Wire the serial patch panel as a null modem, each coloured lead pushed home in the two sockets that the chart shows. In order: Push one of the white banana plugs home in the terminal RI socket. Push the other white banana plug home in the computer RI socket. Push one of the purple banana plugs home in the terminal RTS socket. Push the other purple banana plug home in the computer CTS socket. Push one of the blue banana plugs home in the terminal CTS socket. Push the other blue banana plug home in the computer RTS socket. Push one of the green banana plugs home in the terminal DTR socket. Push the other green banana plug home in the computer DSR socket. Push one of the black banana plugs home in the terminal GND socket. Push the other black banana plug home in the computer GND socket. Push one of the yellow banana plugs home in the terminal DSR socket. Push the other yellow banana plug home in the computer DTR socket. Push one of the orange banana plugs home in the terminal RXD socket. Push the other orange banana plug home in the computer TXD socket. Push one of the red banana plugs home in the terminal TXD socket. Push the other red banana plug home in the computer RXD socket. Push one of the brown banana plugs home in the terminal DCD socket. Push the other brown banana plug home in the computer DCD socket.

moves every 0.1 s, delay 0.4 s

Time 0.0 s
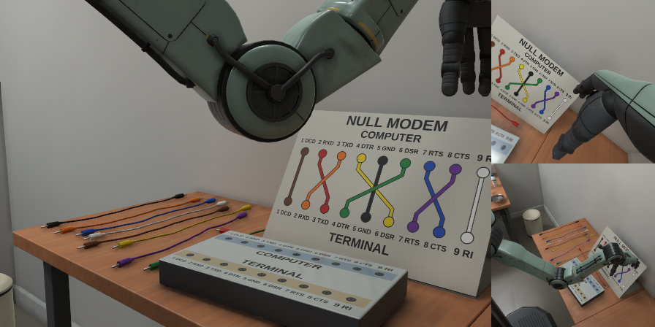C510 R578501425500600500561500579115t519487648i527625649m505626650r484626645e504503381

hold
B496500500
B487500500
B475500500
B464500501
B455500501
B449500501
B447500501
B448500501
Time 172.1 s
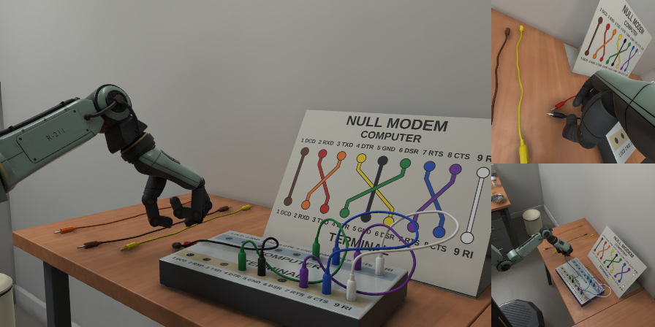C510 R469571474500600501598500522009t523536629i523577630m508552590r487548580e395532392

R500507498
hold
hold
Rt499502500i500498500
Rt500505500i501495500
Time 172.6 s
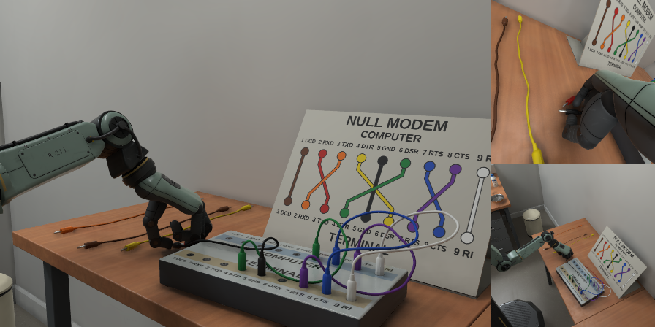C510 R469581476499600504598501518010t523536629i523577630m508552590r487548580e394532392

hold
Ri500495500
Ri500495500
Ri501495500
Rt500502500i501495500
Rt500502498i500498498
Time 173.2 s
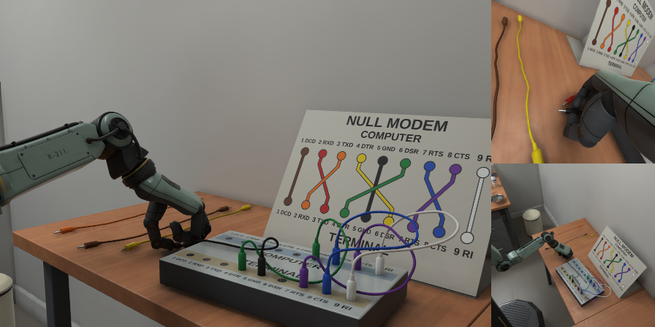C510 R469581476499600504598500518004t522539629i524573631m508552590r487548580e394532391

Rt501509495i501493495m500500497r500500497
Rt502515492i503487492m500499496r500500496
hold
Rt501513494m500500496r500500496
Rt501514493i499487493m500500496
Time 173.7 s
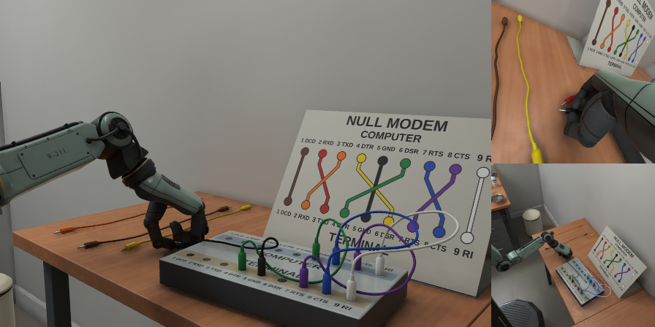C510 R469581476499600504598500518000t523540629i525568631m508552590r487548580e394532391

Rm500500496r500500497
Rt502515493i499486493m500500496r500501497
hold
Rt502515492i503485491m500500496r500501497
R500498500t502516492m500500497r500501497
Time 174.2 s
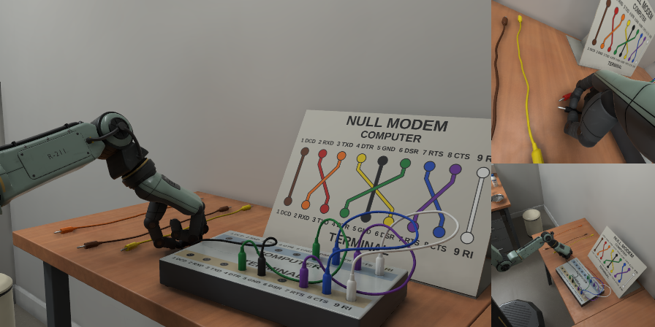C510 R469581476499600504598500518000t523543628i529566630m508552584r487548574e394532391

R501488500498498497500t502516491m500501497r500501497
R502476499496495494500i503485490r500501498
R506466496493490491500
R510461492489487488500m500502499r500501499
R514460490488485485500
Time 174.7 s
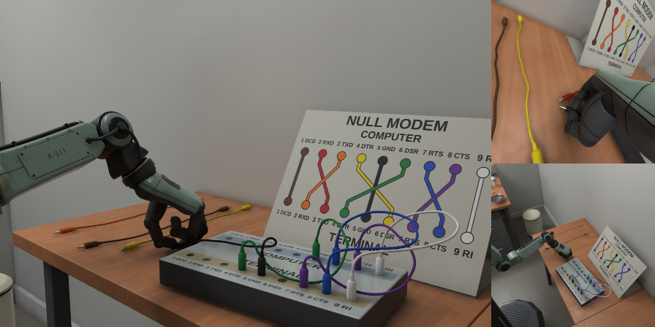C510 R469581476499600504598500518000t523543628i525566631m508552578r487550570e394532391

R516462489488485485500
R516464488487485485500
R517465487487485485500
R518469485488485485500
R520472483488485484500
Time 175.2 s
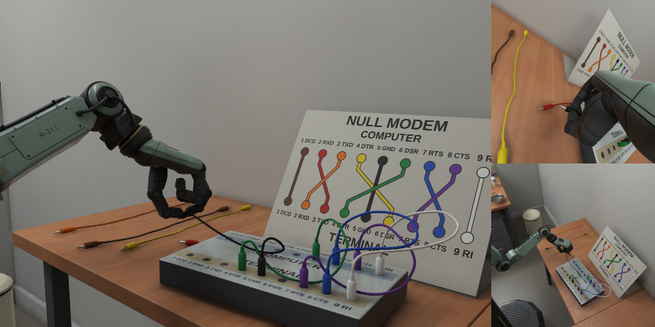C510 R474562472519598491591486538000t523543628i525566630m508554576r486551567e393533391

R522477480488485484500
R524481478488485485500
R526485476488484485500
R528487474488484485500
R527490474488486485500
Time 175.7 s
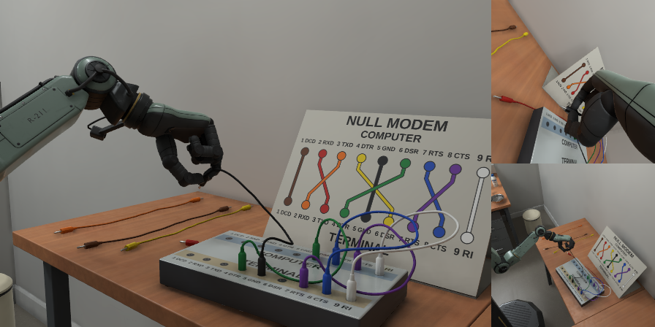C510 R485543464551584479570475567000t523543628i525566630m508554576r486551567e392534387

R526491475489487486500
R525493477490488488500
R525495478492489489500
R526496478492490490500
R529498476493491491500
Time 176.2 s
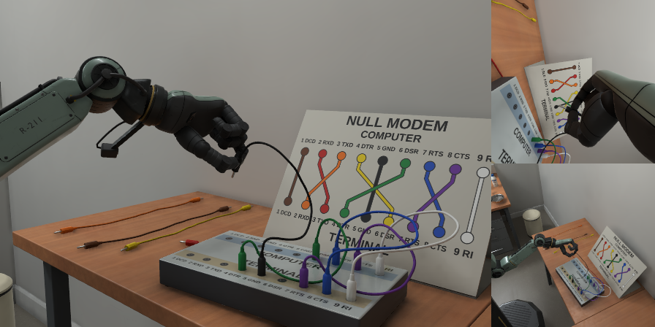C510 R501534450577560481539477589000t523543628i525566630m508554576r486551567e389535378

R533500475494492491500
R535503476494493492500
R534510481494493493500
R532519487494493493500
R513527504495495494500
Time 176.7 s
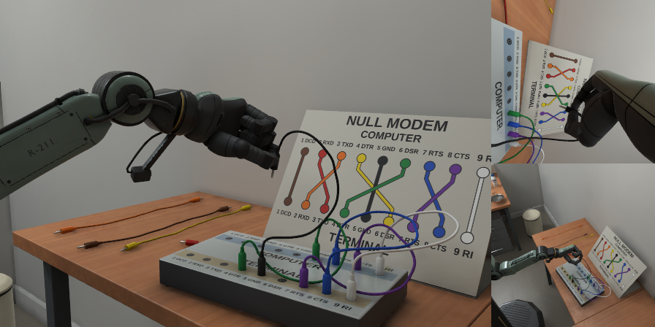C510 R517530438591541491516487598000t523543628i525566630m508554576r486551567e391535374

R487534523
R475540528499499499500
R477544522
R486538513
R493529507
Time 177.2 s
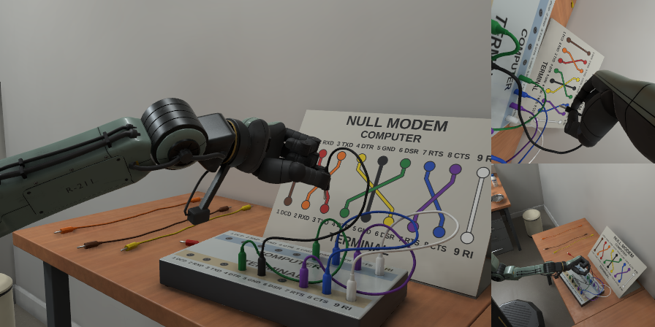C510 R533538431596528499502496600000t523543628i525566631m508554576r486551567e398534374

R497516503
R498506501
hold
hold
R502503499
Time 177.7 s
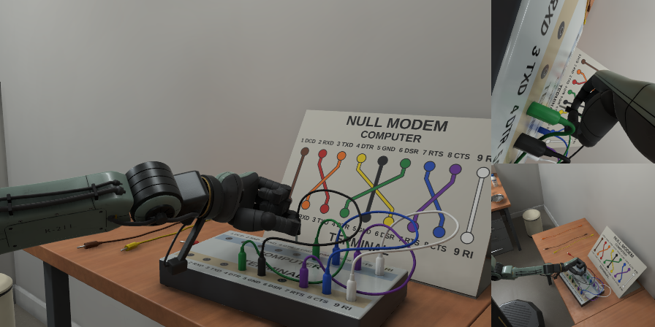C510 R524558441596527499502497600000t523543628i525566631m508554576r486551567e392535374

R503506499
R502506499
R501505500t503516492
R500503500
hold
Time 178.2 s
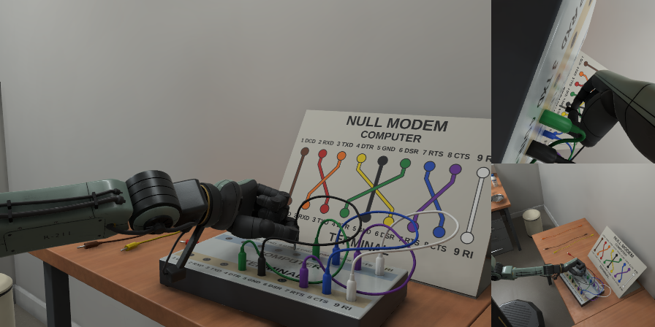C510 R523560441596527499502497600000t523543628i525566631m508554576r486551567e392535374

hold
hold
R500505500
R500509500
R500508500
